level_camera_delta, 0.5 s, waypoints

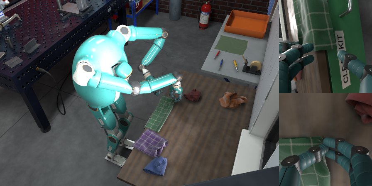R 210 1277 1224, 3 100 6, 89 0 -46, 0, tips 0 -3 141, 12 5 144, -12 5 144. L 89 1295 1315, 51 53 -68, -37 85 39, 42, tips 0 30 146, 12 -29 147, -12 -29 146. Base. Camera 2078, -3 70 71, 100 4 0

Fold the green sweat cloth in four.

R516498494500500500500t500514492i500488494m500487494 L500500500500500500501t500500500i500500500m500500500 B500500500
